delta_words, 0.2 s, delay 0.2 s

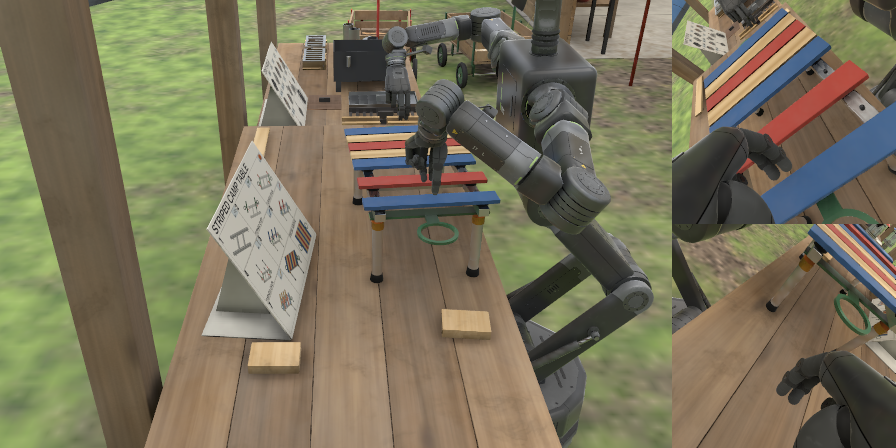R 198 770 2010, 0 100 3, 5 3 -100, 59, tips 15 10 124, 23 84 125, 6 84 125, -10 41 65, -21 39 60. L 195 648 1279, 0 99 -10, 8 -10 -99, 58, tips 15 -10 124, 24 -83 125, 6 -84 125, -10 -40 66, -22 -39 60. Base. Camera 1717, -1 51 86, 100 1 0

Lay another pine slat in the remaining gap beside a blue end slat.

R right 9 down 75 away 99 tipnear 2 cw 1 open 1t500500500i500501500m500500500r500500500l501501500 L right 0 open 1t500500500i500500500m500500500r500500500l500500500
